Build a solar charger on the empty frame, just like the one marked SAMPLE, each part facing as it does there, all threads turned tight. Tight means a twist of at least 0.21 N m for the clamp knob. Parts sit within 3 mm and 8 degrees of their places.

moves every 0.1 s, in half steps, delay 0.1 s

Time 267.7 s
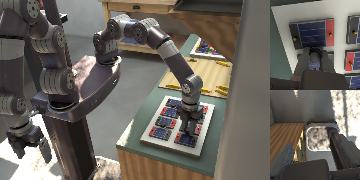C534 R407659392500600500403500524094e416545431 L546686443500600501432499573024e507588484

L498500501499616498500
L498500501499616498500
L498500501499612498500
L498500501499594498500
L499500503500572500500
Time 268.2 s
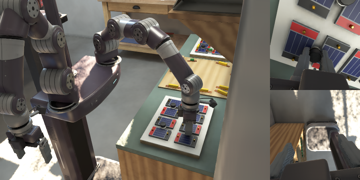C534 R407659392500600500403500524094e416545431 L546686443500600500528500596024e507588484

L499500503500540500500
hold
L499500503500502500500
hold
hold
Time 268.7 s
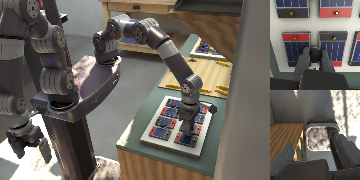C534 R406659392500600500403500524094e416545431 L546686443500600500558500581024e507588484

L499500503500474500510
L499500503498446501500
L499498503498416501500
L499496503500396500500
L499498503500386500500
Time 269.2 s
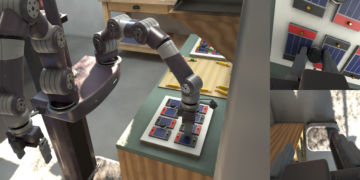C534 R407659392500600500403500524094e416545431 L546686443500600500518500598034e507588484

L498498501500384500500
L499498503500384500500
L499498503500386500500
L499498503498386501500
L499498503498384501500
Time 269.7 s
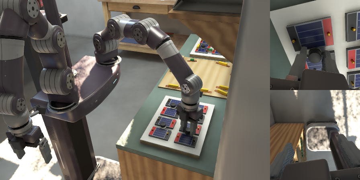C534 R407659392500600500403500524094e416545431 L545686443500600500424500565034e507588484

L499498503500384500500
L499498503500386500500
L499498503498386501500
L499498503498384501500
L499498503498384501500
